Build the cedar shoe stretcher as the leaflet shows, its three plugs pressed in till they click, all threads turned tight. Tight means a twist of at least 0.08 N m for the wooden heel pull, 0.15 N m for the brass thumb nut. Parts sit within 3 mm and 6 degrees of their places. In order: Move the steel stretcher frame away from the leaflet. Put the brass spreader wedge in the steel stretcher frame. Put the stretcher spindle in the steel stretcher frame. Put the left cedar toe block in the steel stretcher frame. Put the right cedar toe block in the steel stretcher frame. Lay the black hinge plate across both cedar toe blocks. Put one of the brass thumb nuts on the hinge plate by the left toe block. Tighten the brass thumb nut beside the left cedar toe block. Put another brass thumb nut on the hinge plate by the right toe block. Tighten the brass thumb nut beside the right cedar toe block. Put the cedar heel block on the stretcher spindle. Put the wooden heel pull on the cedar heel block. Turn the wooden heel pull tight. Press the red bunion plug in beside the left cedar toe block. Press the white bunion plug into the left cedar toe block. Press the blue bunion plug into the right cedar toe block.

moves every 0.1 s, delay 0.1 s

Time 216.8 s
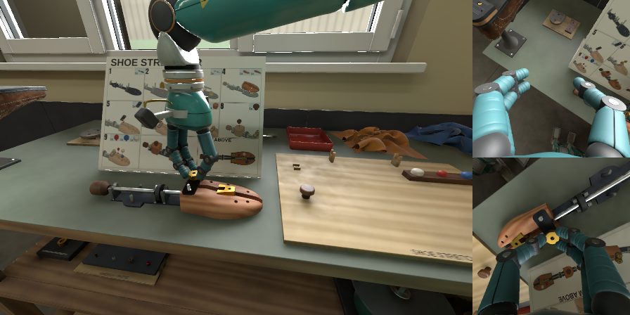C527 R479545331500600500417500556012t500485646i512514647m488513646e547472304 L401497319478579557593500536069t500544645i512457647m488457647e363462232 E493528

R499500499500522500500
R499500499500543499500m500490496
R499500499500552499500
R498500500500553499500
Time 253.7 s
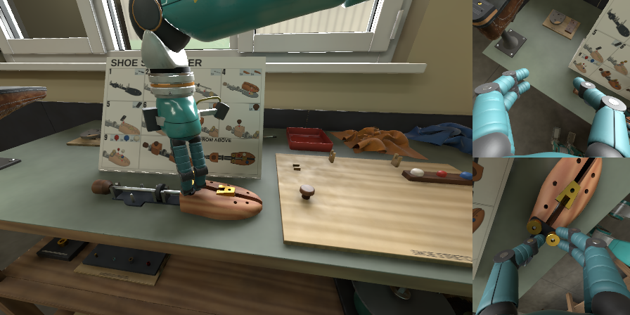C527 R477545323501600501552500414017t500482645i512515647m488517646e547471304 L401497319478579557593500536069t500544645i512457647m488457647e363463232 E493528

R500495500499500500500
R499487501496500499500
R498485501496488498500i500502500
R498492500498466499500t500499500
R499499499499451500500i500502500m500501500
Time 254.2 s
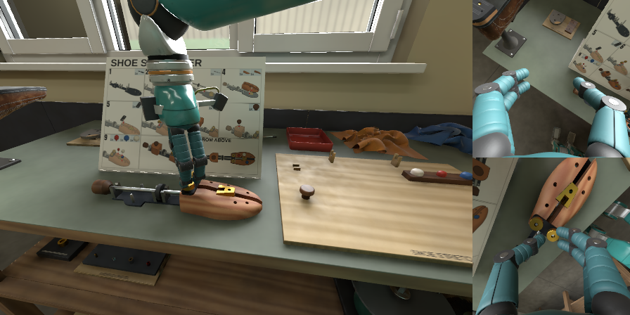C527 R477541323503600497563496423018t500482645i512516647m488517646e545469304 L401497319478579558593500536069t500544645i512457647m488457647e363463232 E493528

R500500499500447501500
R500500499500446501500i500501500
R500500499500445501500
R500501498500445501500t500499500
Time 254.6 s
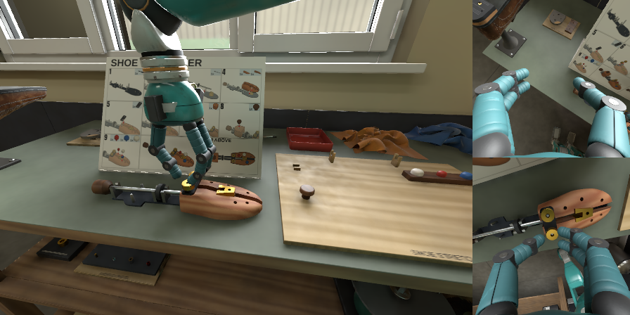C527 R477541323504600500600496492020t500481645i512518647m488518646e545469304 L401497319478579558593500536069t500544645i512457647m488457647e363463232 E493528

R501500499500446501500
R501500499500446501500
R501500499500446501500
R501500499500446500500
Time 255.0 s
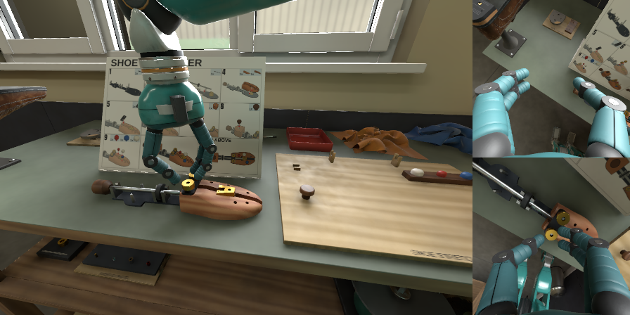C527 R477541323503600503574496567021t500480645i512518647m488518646e547468304 L401497319478579558593500536069t500544645i512457647m488457647e363463232 E493528

R501500499500445500500
R501500500500446501500
R501500500500446501500
R501500500500446501500
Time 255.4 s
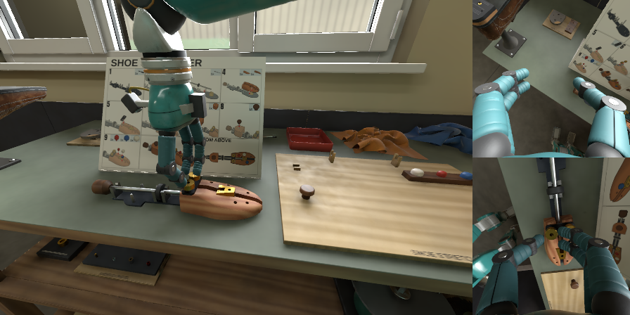C527 R477541322500600505500495600021t500480645i512518647m488518646e549468304 L401497319478579558593500536069t500544645i512457647m488457647e363463232 E493528

R501500501499446501500
R501500501499446501500
R501500501500446501500
R501500500500458500500
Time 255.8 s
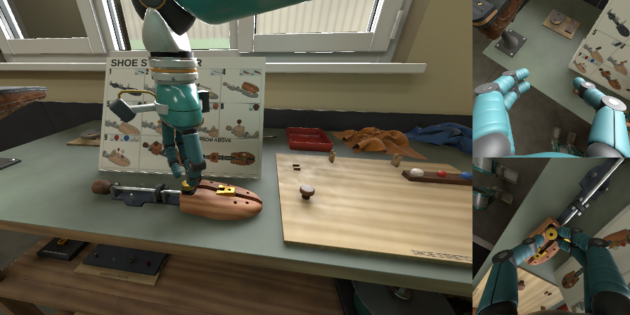C527 R478541323496600503427496568021t500480645i512518647m488518646e551469305 L401497319478579557593500536069t500544645i512457647m488457647e363463232 E493528

R501501500500480500500
hold
hold
hold
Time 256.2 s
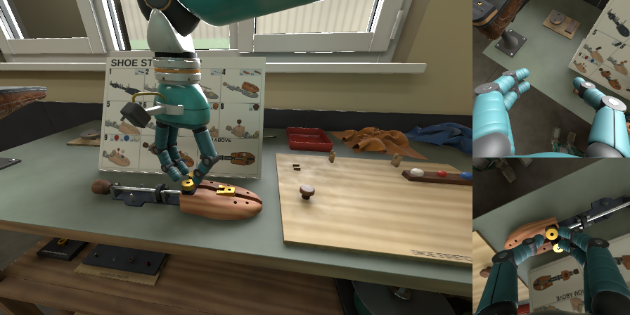C527 R478541323496600502411496545021t500480645i512518647m488518646e551469305 L401497319478579557593500536069t500544645i512457647m488457647e363463232 E493528

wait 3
Rt500504500i500495500m500496500
R499499500
Rt500504500i500495500m500496500
Rt500504500i500495500m500495500
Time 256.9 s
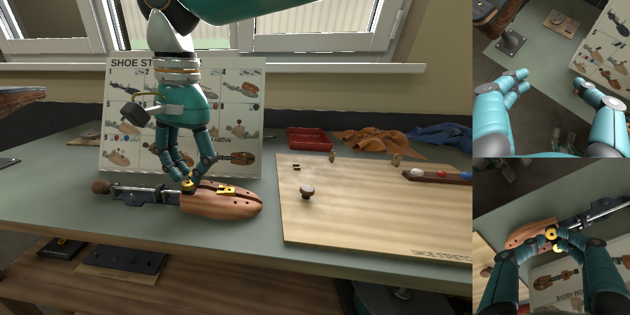C527 R478541323496600502411496546013t500484645i512514647m488515646e551469305 L401497319478579557593500536069t500544645i512457647m488457647e363463232 E493528

Rt500504500
Rt500501500i500498499m500499500
Rt500509497i500492497m500493498
Rt500502499i500498499m500498499
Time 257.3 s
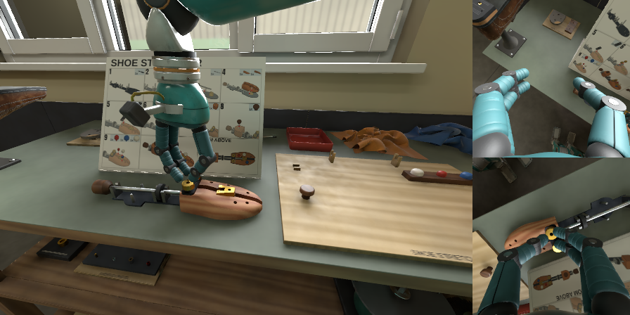C527 R478541323496600502411496546005t500488645i512509646m488511646e551469305 L401497319478579557593500536069t500544645i512457647m488457647e363463232 E493528

R500502500t500507497i500494498m500494498
R500506500t500497502i500503501m500502501
R500509500
R500508500i500504502
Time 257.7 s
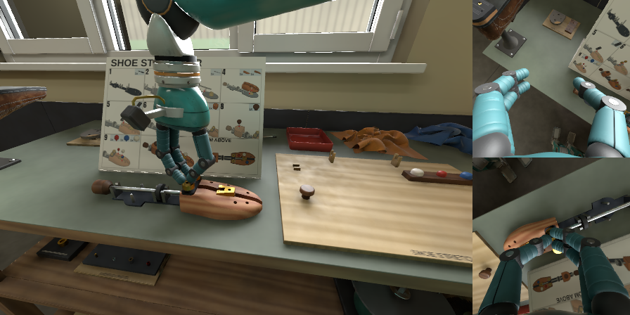C527 R478542323496600502411496546000t500491644i512508645m488509646e551470304 L401497319478579558593500536069t500544645i512457647m488457647e363463232 E493528

R501508499m500502501
R501509500t500496502
Ri500502501
Rt500495503m500503502
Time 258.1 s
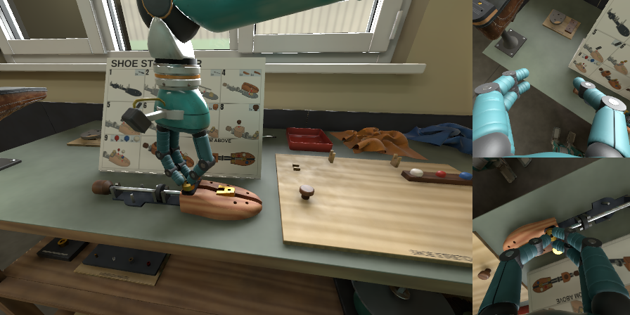C527 R477542323496600502411495546001t500491644i512509646m488509646e551470305 L401498319478579557593500536069t500544645i512457647m488457647e363463232 E493528

Ri500503501
R500508500t500494503
R500507500t500494504m500504502
R500506499500512499500t500493504
R500506499500533499500i500503501m500505502
R500507498500548499500i500500501m500501500
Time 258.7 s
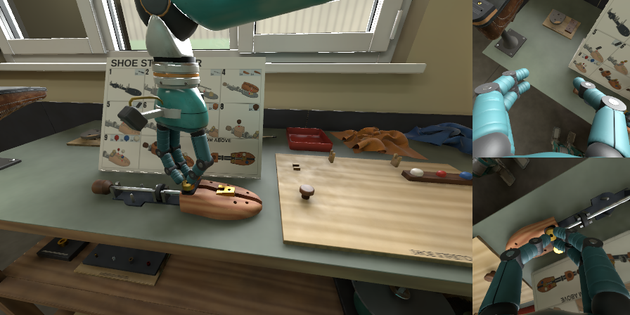C527 R477542323497600503424496565004t500490645i512512647m488512648e550469305 L401497319478579557593500536069t500544645i512457647m488457647e363463232 E493528

R500507498500553499500t500492503i500499500m500499499
R499507498500554500500m500498499
R499507499500553500500e495500500
R499507498500554499500t500491504
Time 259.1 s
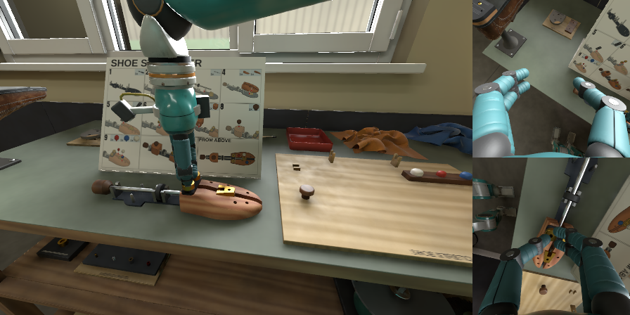C527 R477542323499600504493496600004t500490645i512511647m488511647e549469304 L401497319478579557593500536069t500544645i512457647m488457647e363463232 E493528

R498506499500554499500
R498506499500554499500t500490504
R498507500500555499500
R498507500500554499500t500489504
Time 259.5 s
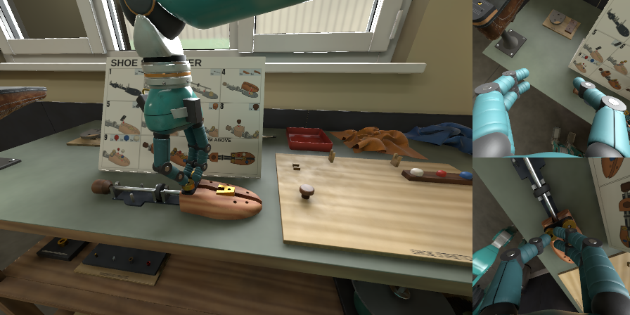C527 R477542323502600503559496580003t500491645i512511647m488511647e547469304 L401497319478579558593500536069t500544645i512457647m488457647e363463232 E493528

R498506500500554499500
R499502501500554499500t500499500
R499502500500554499500t500505498
R499502500500555499500t500507497m500498499
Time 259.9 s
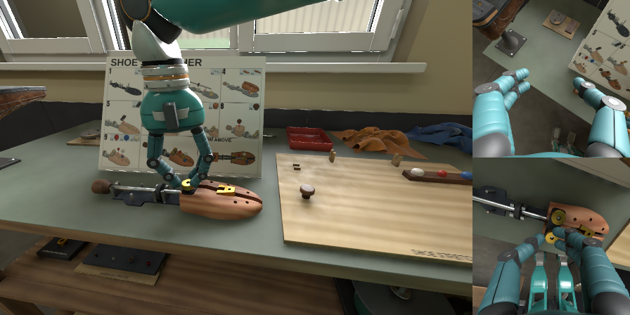C527 R477543323504600500600496503012t500482648i512510646m488512647e545470304 L401497319478579558593500536069t500544645i512457647m488457647e363462232 E493528

R499502501500554499500t500506497m500497499
R500502501500553500500t500506498
R500502500500554500500t500505498
R500502500500554499500m500497499
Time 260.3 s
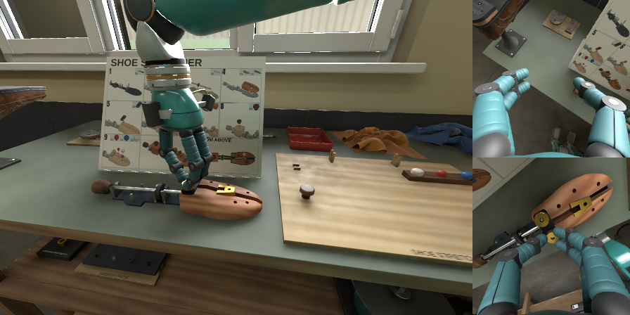C527 R477543324503600497571496429009t500486646i512511647m488513647e545471304 L401497319478579558593500536069t500544645i512457647m488457647e363462232 E493528

R500502500500554499500t500506498i500496499m500496499
R500502500500554499500t500507497i500495498m500495498
R500502500500554500500
R500502500500554500500
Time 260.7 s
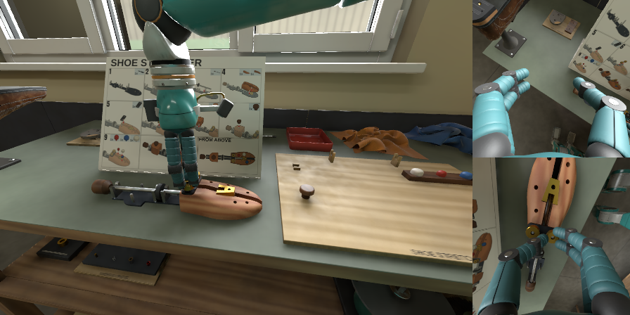C527 R478543324500600496498496400007t500488645i512511647m488513647e547472304 L401497319478579558593500536069t500544645i512457647m488457647e363462232 E493528

R499502500500554499500
R499502500500554499500
R499501500501554500500
R500502500501554500500m500495498
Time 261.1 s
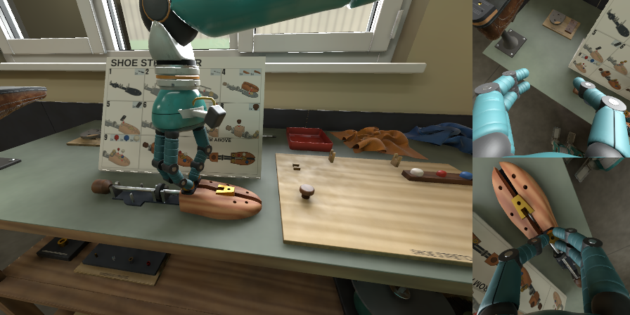C527 R478543323497600497427496432005t500489645i512510647m488513646e550471304 L401497319478579558593500536069t500544645i512457647m488457647e363463232 E493528

R500502500500555499500t500506498i500495498m500494498
R500502500499542499500t500506498i500494498
R500502501500520500500t500507498m500493498
R501502501500506500500t500506498i500493497m500492498
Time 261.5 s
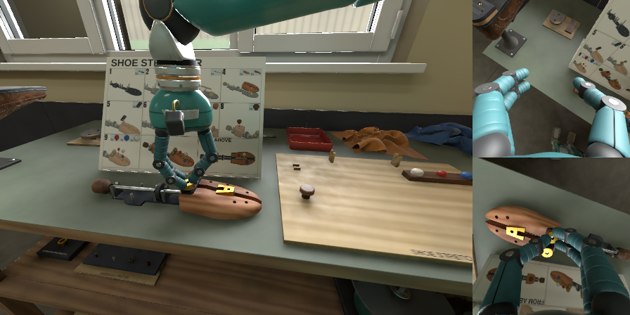C527 R477543323496600499402496483002t500492644i512509646m488512646e551471305 L401497319478579558593500536069t500544645i512457647m488457647e363462232 E493528

hold
Rt500504498i500494497m500493497
R501499502i500495498m500494498
R501494502t500499500i500499499m500498499
R501491502500488501500t500494501i500504500m500502500
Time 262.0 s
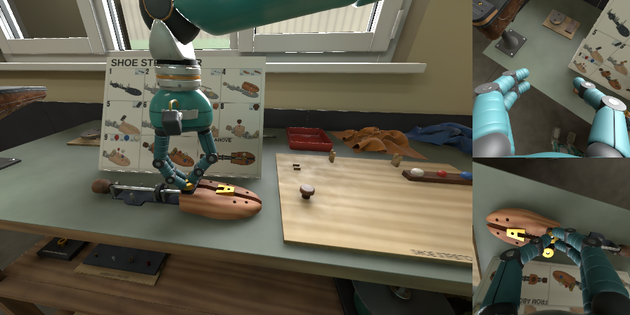C527 R478543323496600499401496484002t500492644i512509646m488512647e551471305 L401497319478579557593500536069t500544645i512457647m488457647e363463232 E493528

R500492502500467501500t500492502i500506500m500503500
R499499500500452501500
R498500500500447501500
R499500501500447501500
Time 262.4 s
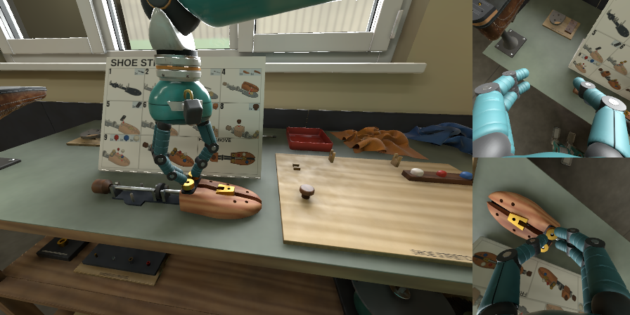C527 R477540323496600497423495436013t500485645i512514646m488515647e550470304 L401497319478579558593500536069t500544645i512457647m488457647e363462232 E493528

R499500501500447501500i500501500
R499501500500447501500t500501500m500499500
R498500500500446501500t500509497i500494498m500494498
R498500500500446501500t500504500i500497500m500497500
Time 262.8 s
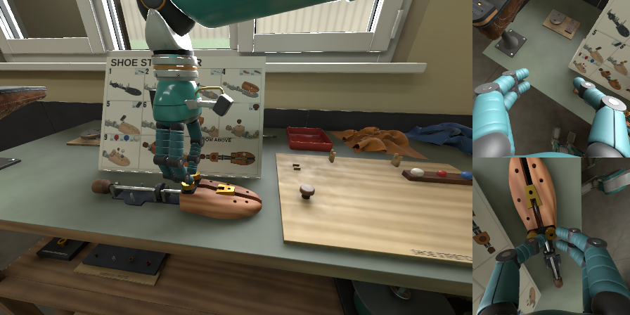C527 R477540323499600495482495402014t500484646i512515646m488515647e548471304 L401497319478579558593500536069t500544645i512457647m488457647e363462232 E493528

R499500500501447501500i500496500m500497500
R499501499501447501500t500506498i500496499m500495499
R499501499500446500500t500517492i500488495m500487495
R499501499500446500500t500503499i500499500m500498500
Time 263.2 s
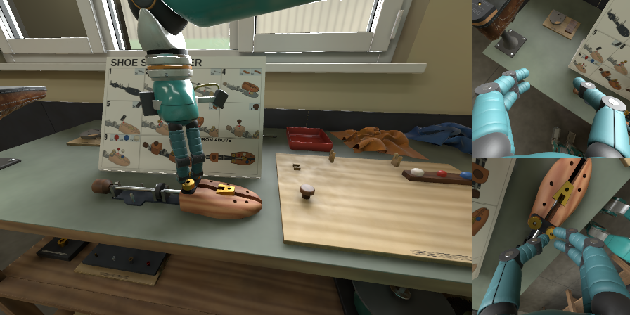C527 R477540323503600497567496426001t500492644i512510645m488509646e545470304 L401497319478579558593500536069t500544645i512457647m488457647e363462232 E493528

R500500499500447501500t500493503i500503502m500504502
R500500499500447501500m500505502
R500500499500448501500
R500500498500447501500
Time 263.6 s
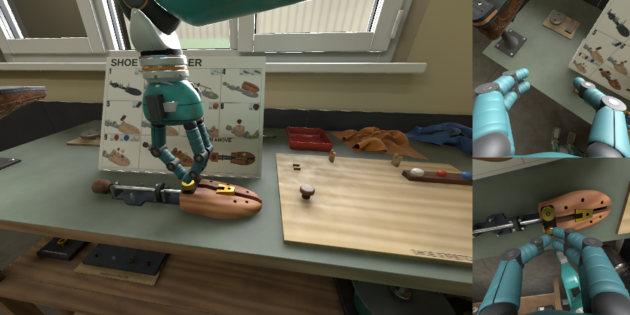C527 R477540323504600500600496496003t500489645i512510646m488510646e545470304 L401497319478579558593500536069t500544645i512457647m488457647e363462232 E493528

R501500499500447501500
R501500499500447501500
R501500499500447501500
R501500499500446500500
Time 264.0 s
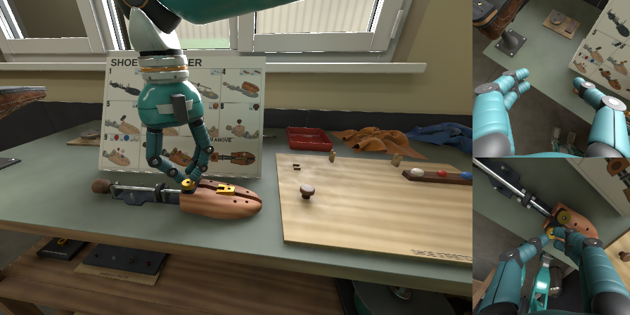C527 R477540322503600503572496570005t500488645i512510646m488511646e547469304 L401497319478579558593500536069t500544645i512457647m488457647e363462232 E493528

R501500499500447500500
R501500500500447501500
R501501500500447501500
R501500500500446501500
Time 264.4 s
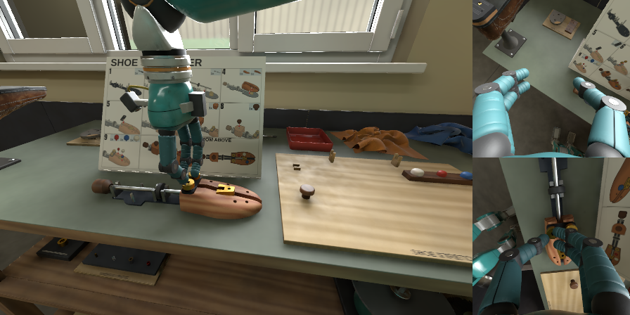C527 R477540322500600505499495600005t500488645i512510646m488511646e549469304 L401497319478579558593500536069t500544645i512457647m488457647e363462232 E493528

R502500501499447500500
R502500501499447500500
R501500501500447501500
R500504501500459501500
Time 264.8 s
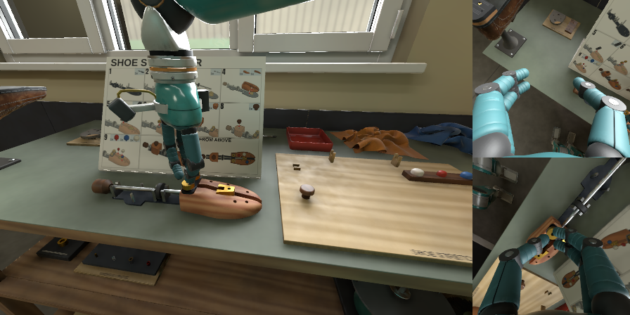C527 R478540323497600503427496569005t500488645i512510646m488511646e551469305 L401497319478579557593500536069t500544645i512457647m488457647e363462232 E493528

R500510500500480500500
R500511499500507500500
R500506499500533499500
R500505499499548499500
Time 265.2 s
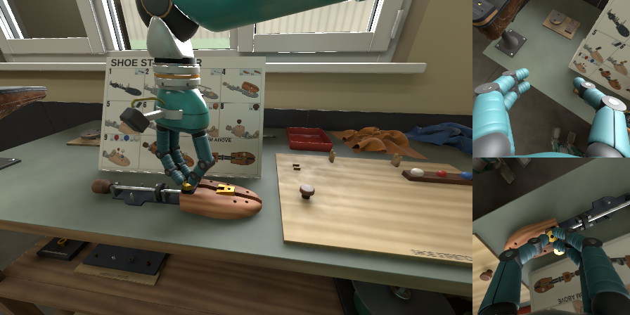C527 R477542323496600503419495558004t500488645i512509645m488510645e551470304 L401497319478579558593500536069t500544645i512457647m488457647e363463232 E493528

R500505499499554499500
R500505499500555499500i500503502m500501502
R500505499500555499500
R500505499499555499500i500504502
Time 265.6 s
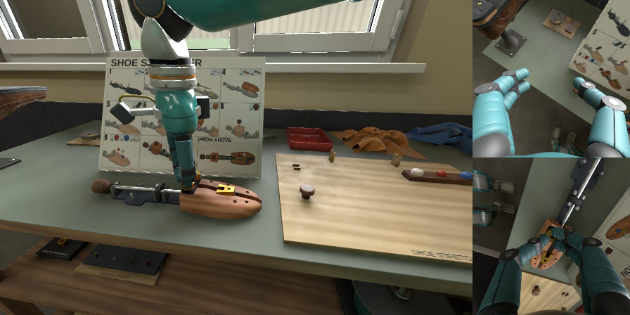C527 R477542323499600505484495599004t500488645i512508646m488510646e549470304 L401497319478579557593500536069t500544645i512457647m488457647e363463232 E493528

R500506499499554499500i500504502
R500506499499554499500i500505502m500502502e493501499
R500506499499555499500
R500506499499555499500
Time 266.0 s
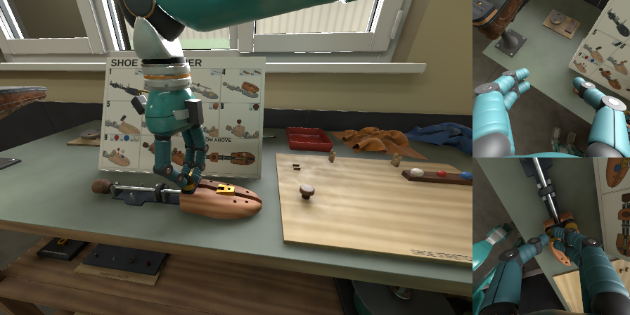C527 R477542323502600504559496580004t500488645i512509646m488510646e546470304 L401497319478579557593500536069t500544645i512457647m488457647e363463232 E493528

R500506500499555499500i500505502m500502502
R500506500499555499500
R500506500500555499500
R501506500500554499500i500505502
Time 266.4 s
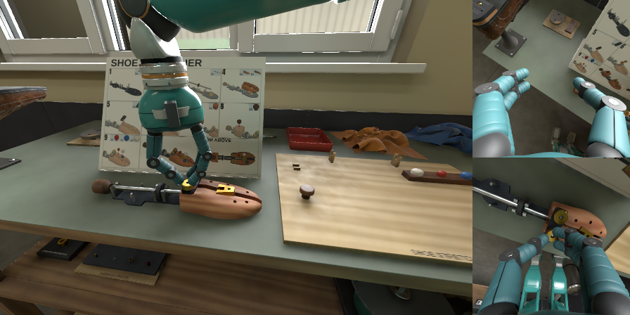C527 R476542323504600501599496512005t500488645i512510646m488510647e544471304 L401497319478579557593500536069t500544645i512457647m488457647e363463232 E493528

R501506500500554499500m500502502
R501506500499555499500
R501506500500555500500m500503502
R501506500500555499500
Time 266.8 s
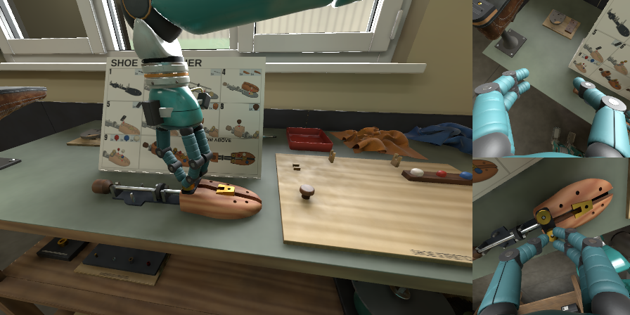C527 R477542324504600497578496437005t500488645i512510646m488509647e545472304 L401497319478579557593500536069t500544645i512457647m488457647e363463232 E493528

R501506500500555499500
R501506499500554499500m500504502
R502505499500555499500i500505502
R502505499500555499500
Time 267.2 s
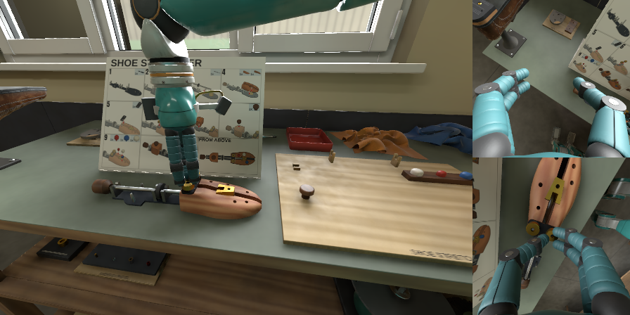C527 R477542324500600496508496400005t500488645i512510646m488509647e547473304 L401497319478579558593500536069t500544645i512457647m488457647e363463232 E493528

R501505499500555499500
R501505499500555499500
R501505499500554499500m500505502
R501505498500554499500
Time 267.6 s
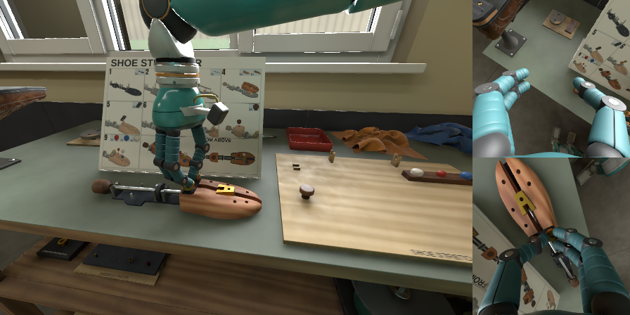C527 R477542324497600497433496426005t500488645i512511647m488510647e550473304 L401497319478579558593500536069t500544645i512457647m488457647e363463232 E493528

R501505498500555499500
R500505499500543499500i500502501
R501505501500522499500i500497499m500505502
R501505501
